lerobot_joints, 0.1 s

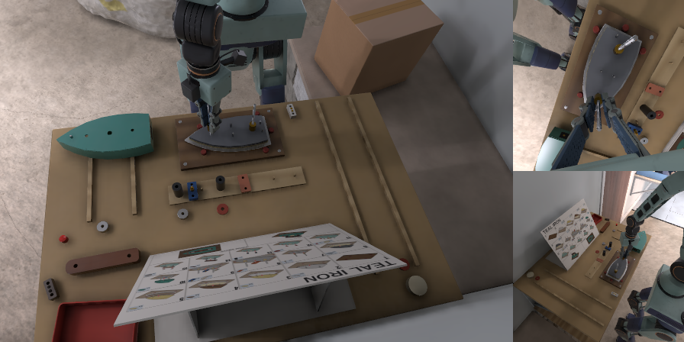R joints 21 17 -3 138 3 25 -154, 324 -124 88, 0 1 -100, 79 61 1, 16. Torso joints 382. Base. Camera 795 -154 747, -43 16 -89, 20 98 7
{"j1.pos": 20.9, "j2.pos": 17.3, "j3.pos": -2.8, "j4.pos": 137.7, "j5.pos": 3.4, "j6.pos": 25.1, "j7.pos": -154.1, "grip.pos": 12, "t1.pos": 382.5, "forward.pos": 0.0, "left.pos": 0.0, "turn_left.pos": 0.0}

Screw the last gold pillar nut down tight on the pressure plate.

{"j1.pos": 21.2, "j2.pos": 18.4, "j3.pos": -2.6, "j4.pos": 138.3, "j5.pos": 3.7, "j6.pos": 22.9, "j7.pos": -154.2, "grip.pos": 6, "t1.pos": 382.5, "forward.pos": 0.0, "left.pos": 0.0, "turn_left.pos": 0.0}
